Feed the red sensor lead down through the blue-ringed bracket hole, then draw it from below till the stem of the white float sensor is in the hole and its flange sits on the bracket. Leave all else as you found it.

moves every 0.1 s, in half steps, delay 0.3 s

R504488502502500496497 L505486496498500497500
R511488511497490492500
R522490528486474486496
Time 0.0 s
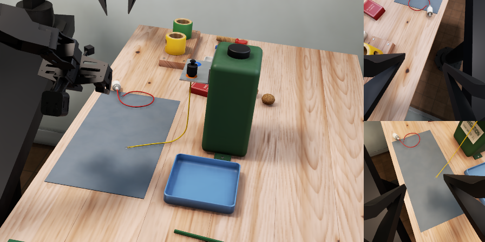C530 R459642517531578555593487466066 L459650656510583445403519512066

R535492551474450477500
R547494575464430470495
R552498591460418465500
R553504603457412462496
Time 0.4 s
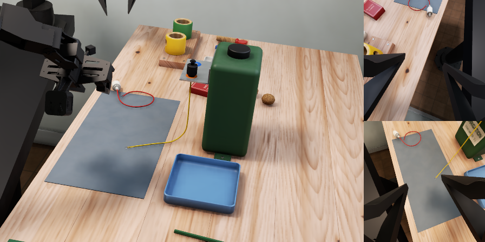C530 R460643518529579553595484473059 L459650656510583445403519512066

R550508611459410461500
R546514616459408461495
R541518623461408460500
R535522631461408460495
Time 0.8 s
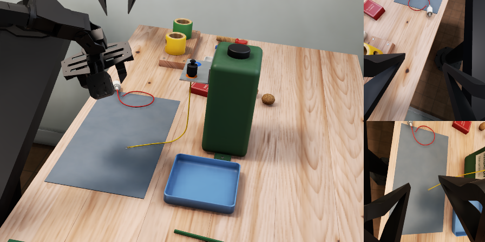C530 R468646533520587545590466527050 L459650656510583445403519512066

R527526637462408459500
R517528644464408457493
R511532649465408459500
R505536654466408458497
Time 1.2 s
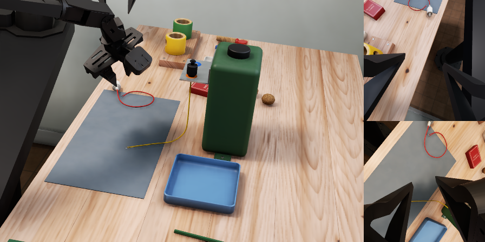C530 R473652552517593533556463574040 L459650656510583445403519512066

R502544654468412459500
R501554652473420463496
R512556631479442471500
R530552599491466482500
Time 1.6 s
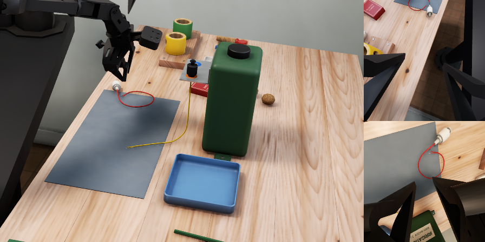C530 R473660574522595524505474597030 L459650656510583445403519512066

R537534563498486488500
R536510533
hold
R519478511
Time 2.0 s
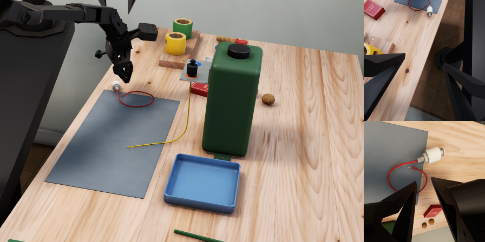C530 R474673591526594520478485596026 L459650656510583445403519512066

hold
hold
hold
hold
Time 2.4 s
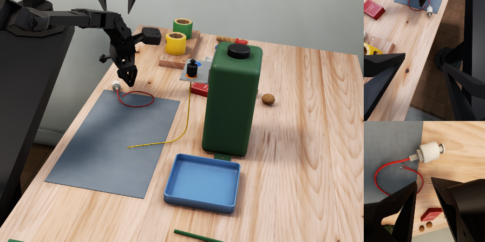C530 R476674593526594520477486596026 L459650656510583445403519512066

R519486508503496495496
R524498511503494495492
R530510512503492495500
R531512511503492495500
R529508510503492495500
R525500509
R520490509
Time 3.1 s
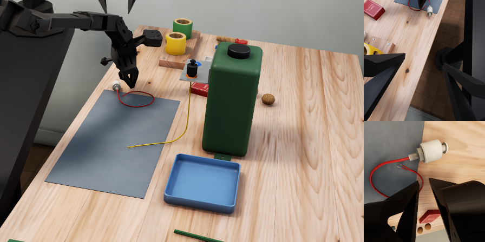C530 R477678593526594520474487596018 L459650656510583445403519512066

R518490506505498496482
hold
R517486505
hold
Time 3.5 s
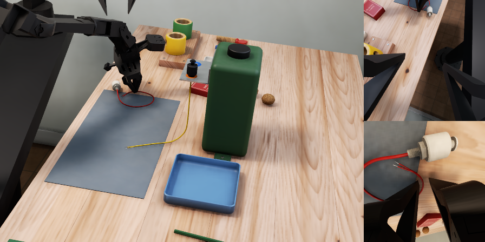C530 R479681594526594521471487595018 L459650656510583445403519512066

hold
hold
hold
R516450500507506487500
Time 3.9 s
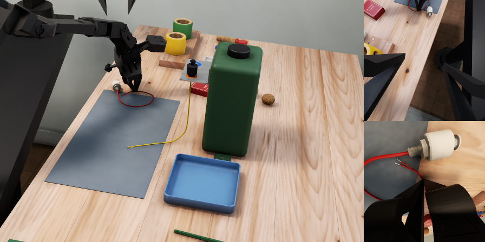C530 R479681594526594521470487595001 L459650656510583445403519512066

R521418494511510479500
R525384480515518468500
R529352472521520458500
R536344459522524454500
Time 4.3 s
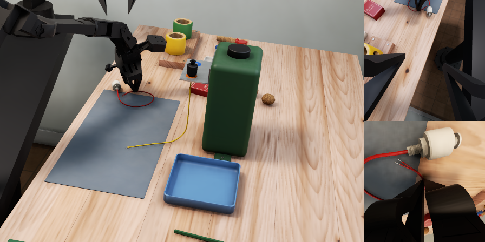C530 R480681593527594520471488595001 L459650656510583445403519512066

R543350445521524453500
R548360434520526454500
R553366428518526452500
R555368418518526452500
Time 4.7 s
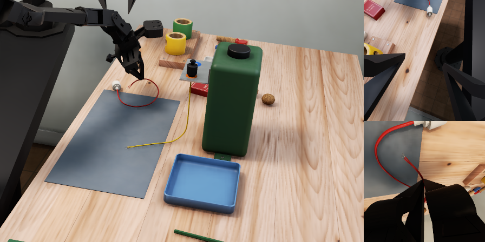C530 R485664586549584522483485597001 L459650656510583445403519512066

R553368412518524452500
R548366409520524451500
R544368407520524451500
R540370409519522449500
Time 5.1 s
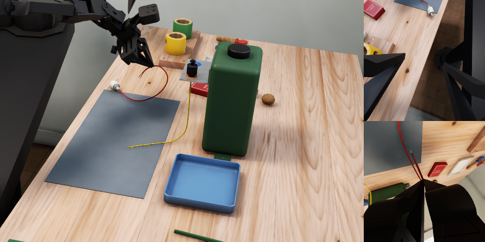C530 R492649575569569519494479598001 L459650656510583445403519512066

R540376412517522451500
R541380417517522451500
R545386421517524451500
R555400434516524449500
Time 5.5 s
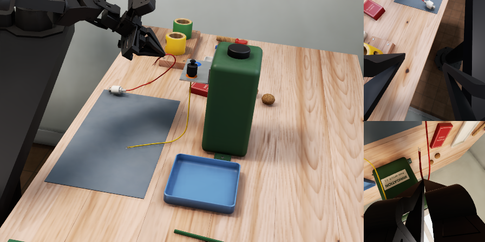C530 R499635562586550514501471596001 L459650656510583445403519512066

R567416447514524450500
R577432459514524450500
R583452470514524453500
R572456481513520459500
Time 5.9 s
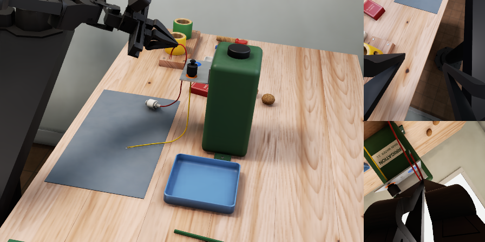C530 R507622552596527506506460592001 L459650656510583445403519512066

R553460486510514467500
R532464492507508477500
hold
hold
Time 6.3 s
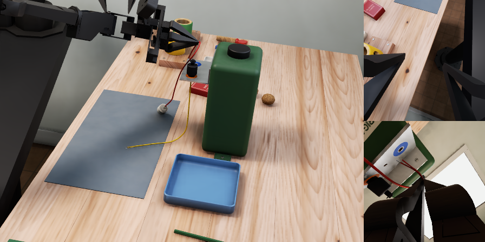C530 R518620548600508495508454588001 L459650656510583445403519512066

hold
hold
R505470496
hold
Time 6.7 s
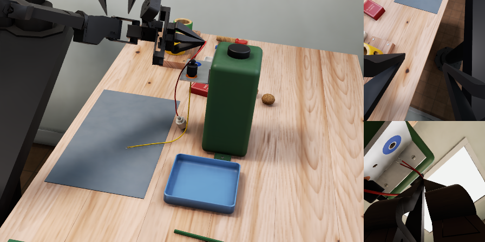C530 R519620548600504494507453588001 L459650656510583445403519512066

hold
hold
hold
hold
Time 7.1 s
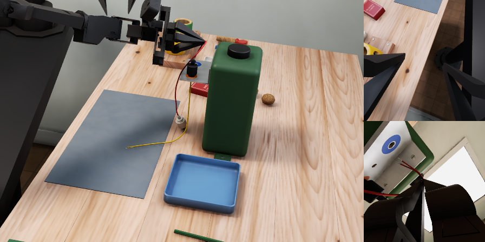C530 R519620548600504494507453588001 L459650656510583445403519512066

hold
hold
hold
hold
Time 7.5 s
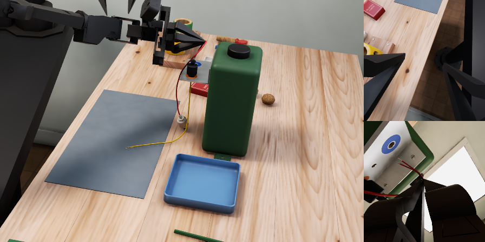C530 R519619548600504494507453588001 L459650656510583445403519512066

hold
hold
hold
hold
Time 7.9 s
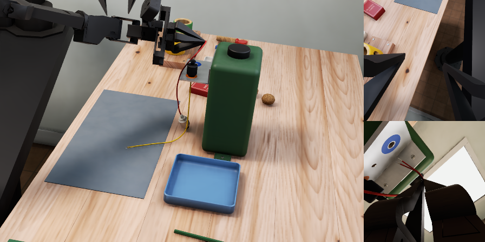C530 R519619548600504494507453588001 L459650656510583445403519512066

hold
hold
hold
hold
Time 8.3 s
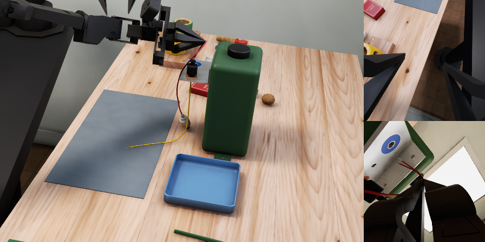C530 R519619548600504494507453588001 L459650656510583445403519512066

hold
hold
hold
hold
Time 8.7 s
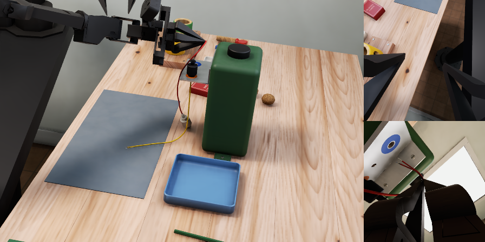C530 R520619548600504494507453588001 L459650656510583445403519512066

hold
hold
hold
hold
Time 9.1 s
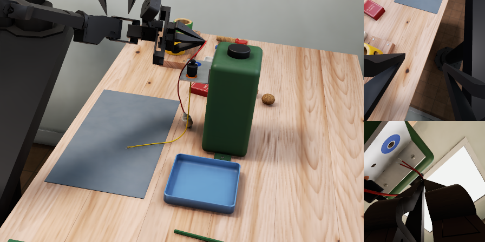C530 R520619548600504494507453588001 L459650656510583445403519512066

hold
hold
hold
hold
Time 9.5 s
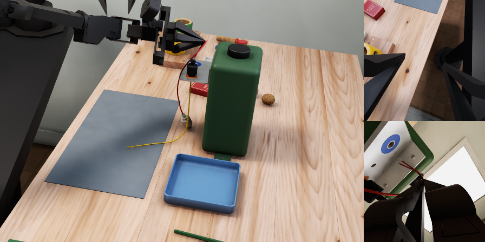C530 R520619548600504494507453588001 L459650656510583445403519512066

hold
hold
hold
hold
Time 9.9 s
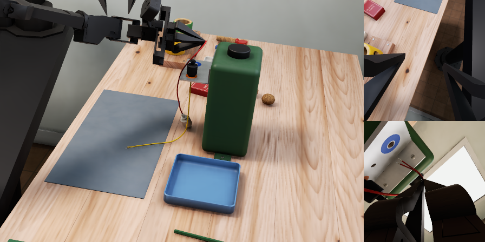C530 R520619548600504494507453588001 L459650656510583445403519512066

hold
hold
hold
hold
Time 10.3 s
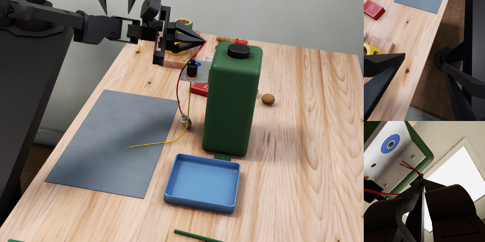C530 R520619548600504494507453588001 L459650656510583445403519512066

hold
hold
hold
hold
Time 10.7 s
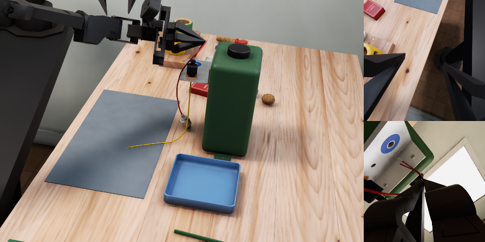C530 R520619548600504494507453588001 L459650656510583445403519512066

hold
hold
hold
hold
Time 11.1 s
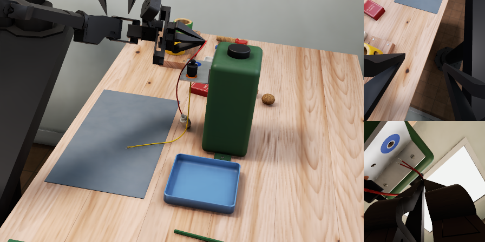C530 R520619548600504494507453588001 L459650656510583445403519512066

hold
hold
hold
hold
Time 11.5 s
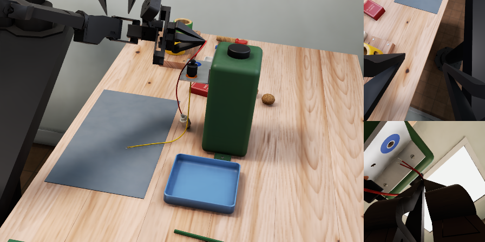C530 R520619548600504494507453588001 L459650656510583445403519512066

hold
hold
hold
hold
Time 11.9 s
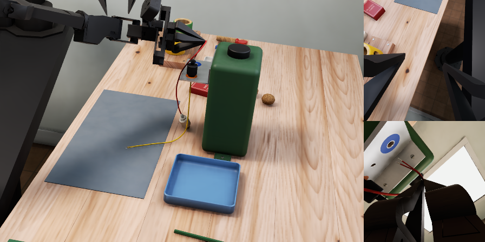C530 R520619548600504494507453588001 L459650656510583445403519512066

hold
hold
hold
R510476500507502487500
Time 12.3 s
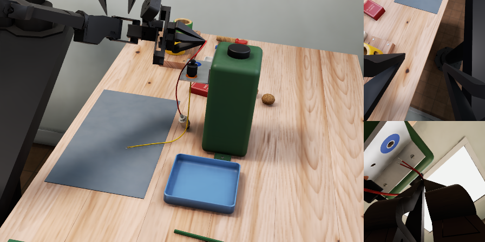C530 R520619548600504494507453588001 L459650656510583445403519512066

R514478502511502481500
R515482503509502480500
R513480500
hold
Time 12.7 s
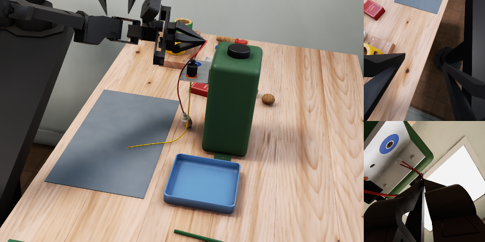C530 R520620549600501494506451587001 L459650656510583445403519512066

hold
R506472495
hold
hold
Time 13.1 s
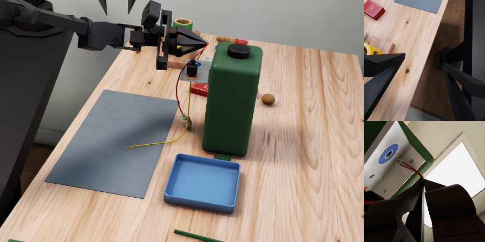C530 R521621549600497494504450586001 L459650656510583445403519512066

hold
hold
hold
hold
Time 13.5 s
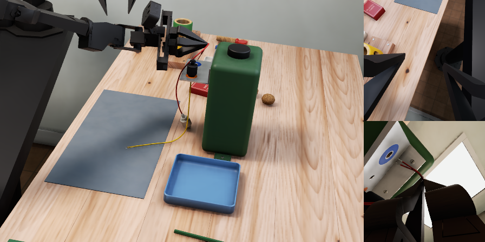C530 R521621549600497494504450586001 L459650656510583445403519512066

hold
hold
hold
hold
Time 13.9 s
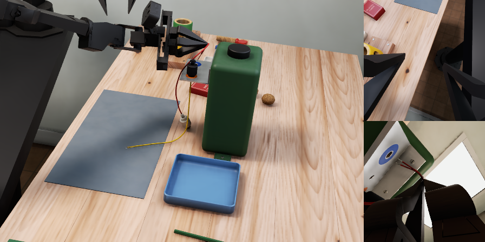C530 R521621549600497494504450586001 L459650656510583445403519512066

hold
hold
hold
hold
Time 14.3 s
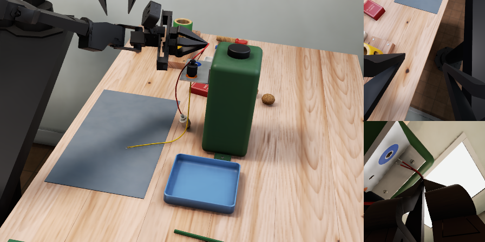C530 R521621549600497494504450586001 L459650656510583445403519512066

hold
hold
hold
hold
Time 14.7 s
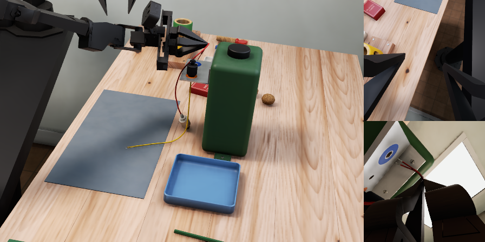C530 R521621549600497494504450586001 L459650656510583445403519512066

hold
hold
hold
hold
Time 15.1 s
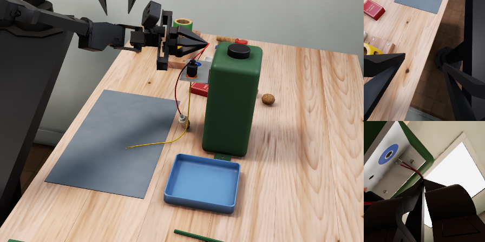C530 R521621549600497494504450586001 L459650656510583445403519512066

hold
hold
hold
hold
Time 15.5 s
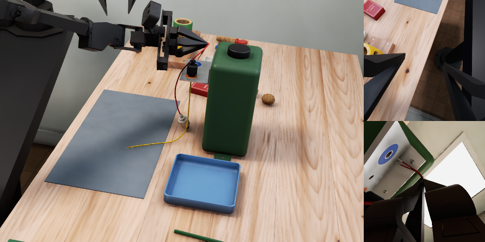C530 R521621549600497494504450586001 L459650656510583445403519512066

hold
hold
hold
hold
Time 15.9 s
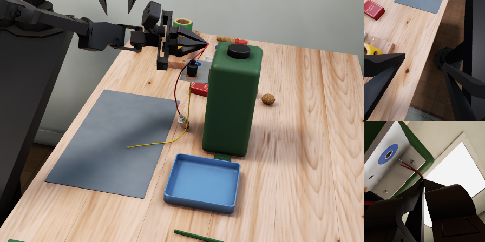C530 R521621549600497494504450586001 L459650656510583445403519512066

hold
hold
hold
hold
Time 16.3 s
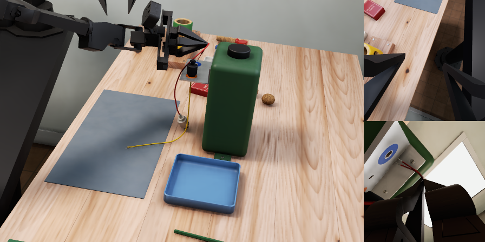C530 R521621549600497494504450586001 L459650656510583445403519512066

hold
hold
hold
hold
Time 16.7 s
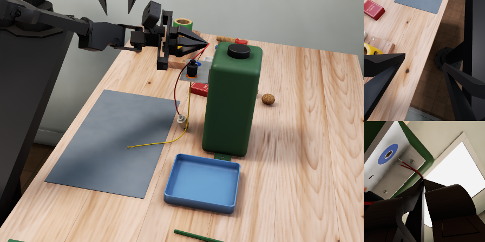C530 R521621549600497494504450586001 L459650656510583445403519512066

hold
hold
hold
hold
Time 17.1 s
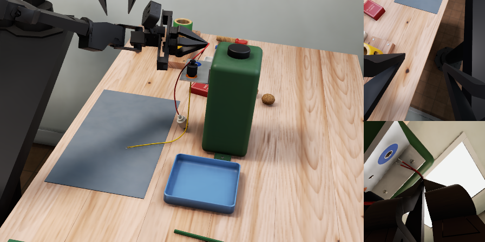C530 R521621549600497494504450586001 L459650656510583445403519512066

hold
hold
hold
hold
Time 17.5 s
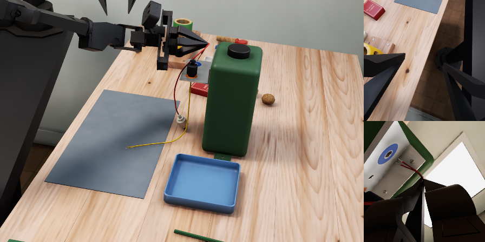C530 R521621549600497494504450586001 L459650656510583445403519512066

hold
hold
hold
hold
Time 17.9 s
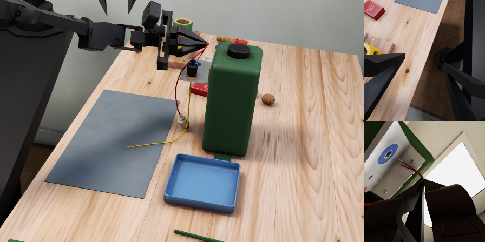C530 R521621549600497494504450586001 L459650656510583445403519512066

R500470497505500496500
R497468500505498496500
R497470500504498499500
R496472498504498499500
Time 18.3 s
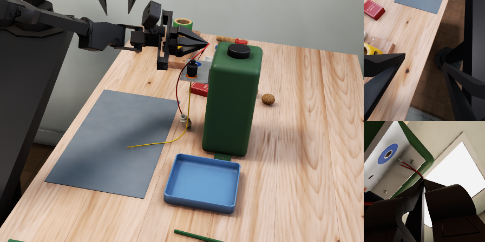C530 R521621549600497494504450586001 L459650656510583445403519512066

R498476497504500502500
R496476495504500502500
R496478495505500503500
R496476498505500503500
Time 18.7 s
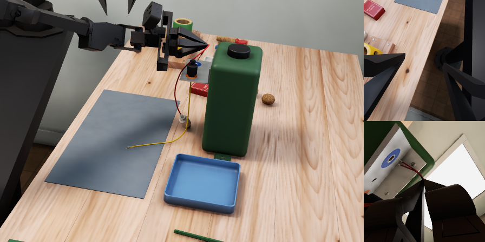C530 R522623550600500495504449586001 L459650656510583445403519512066

R498472497
hold
hold
R498460497
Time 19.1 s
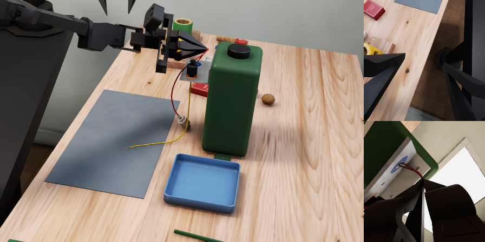C530 R521625549600505495507449586001 L459650656510583445403519512066

hold
hold
hold
hold
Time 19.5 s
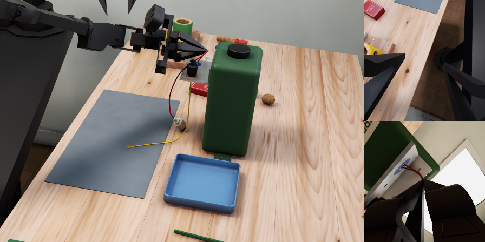C530 R521626550600506495508449586001 L459650656510583445403519512066

hold
hold
hold
hold
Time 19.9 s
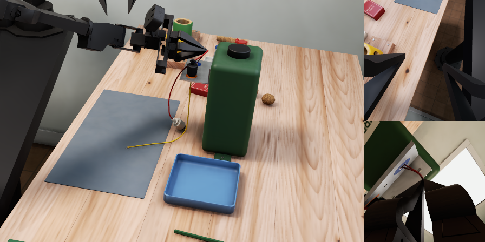C530 R521626549600506495508449586001 L459650656510583445403519512066

hold
hold
hold
hold
